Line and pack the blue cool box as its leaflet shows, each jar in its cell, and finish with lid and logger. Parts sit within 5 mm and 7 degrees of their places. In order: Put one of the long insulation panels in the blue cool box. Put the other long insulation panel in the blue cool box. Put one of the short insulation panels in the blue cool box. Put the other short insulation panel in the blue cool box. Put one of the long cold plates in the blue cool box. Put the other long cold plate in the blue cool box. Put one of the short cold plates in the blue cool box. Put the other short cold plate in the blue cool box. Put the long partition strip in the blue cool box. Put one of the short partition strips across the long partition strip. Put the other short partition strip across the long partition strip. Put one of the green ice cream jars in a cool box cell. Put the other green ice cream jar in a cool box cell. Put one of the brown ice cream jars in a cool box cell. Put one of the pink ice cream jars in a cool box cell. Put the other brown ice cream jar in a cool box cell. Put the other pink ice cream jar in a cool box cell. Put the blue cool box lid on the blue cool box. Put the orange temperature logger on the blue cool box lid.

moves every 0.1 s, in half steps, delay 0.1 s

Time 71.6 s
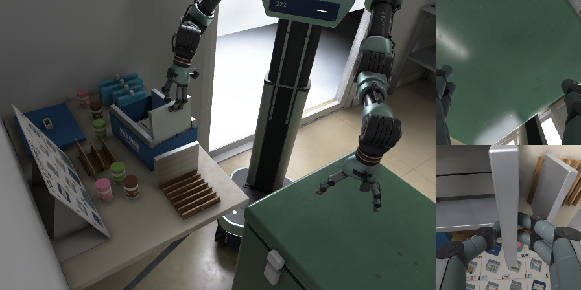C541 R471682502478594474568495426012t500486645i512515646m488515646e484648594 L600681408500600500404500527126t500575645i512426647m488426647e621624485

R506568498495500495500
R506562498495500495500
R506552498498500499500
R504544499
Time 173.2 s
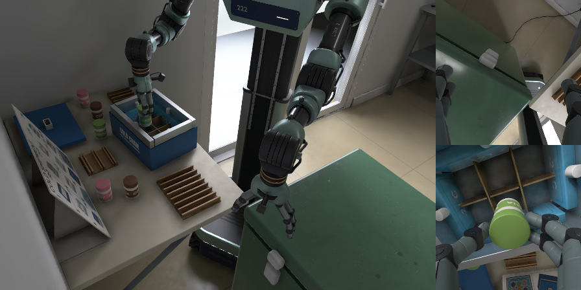C541 R444699519500600499546499411039t500472645i512528647m488528647e464649596 L540681387500600500410500543126t500575645i512426647m488426647e574624459

R502554501
R502538501
R501522502
R501516502
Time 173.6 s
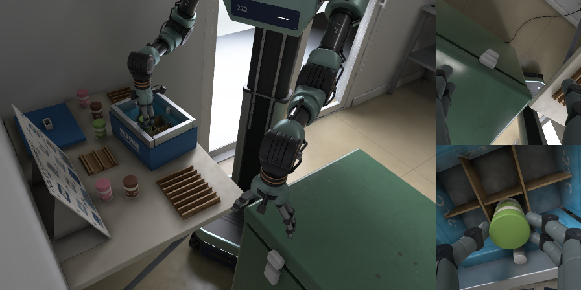C541 R444710518499600499545499411039t500472645i512528647m488528647e471652595 L540680387500600500410500543126t500575645i512426647m488426647e574624459

R502514501
R502508501
hold
hold
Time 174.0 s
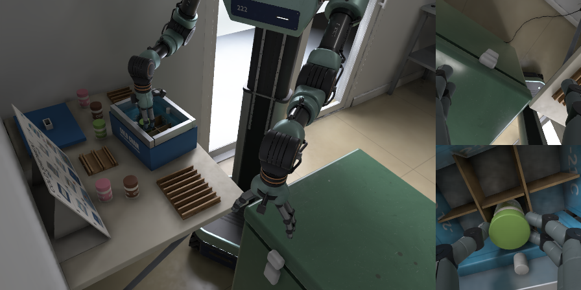C541 R444713519499600499545499411039t500472645i512528646m488528647e472653594 L540680387500600500410500543126t500575645i512426647m488426647e574624459

hold
R501502502t500510497i500492498m500492498
Rt500503499i500497499m500497499
Rt500499500i500501500m500501500
R501496502t500498500i500502500m500502500
R501476502t500497500i500503500m500504500
R499450502t500497500i500504500m500504500
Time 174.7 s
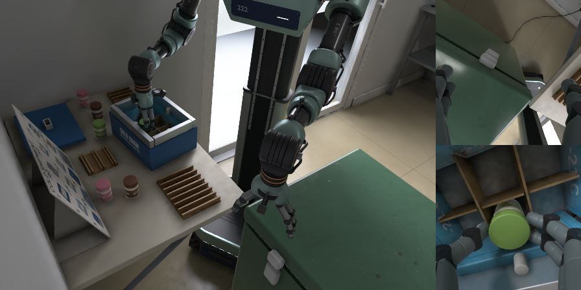C541 R444713519499600499545499411043t500470645i512530646m488529646e472653594 L540681387500600500410500543126t500575645i512426647m488426647e574624459

R486424504t500497500i500503500
R469412506
R439430510499510498500
R413456515501522498500t500496500i500503500m500503500
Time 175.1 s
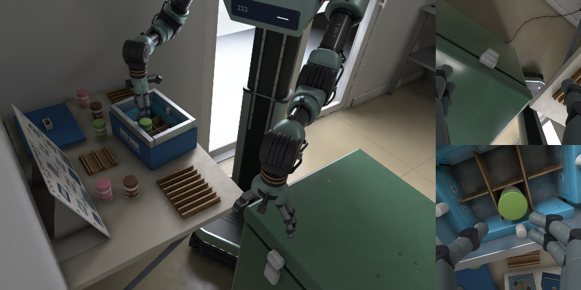C541 R439697519499600498545499411049t500467645i512533646m488533646e461647597 L540680387500600500410500543126t500575645i512426647m488426647e574624459

R401484516501524498500
R398504515500522500500m500503500
R398516515500520500500
R403526516500520500500
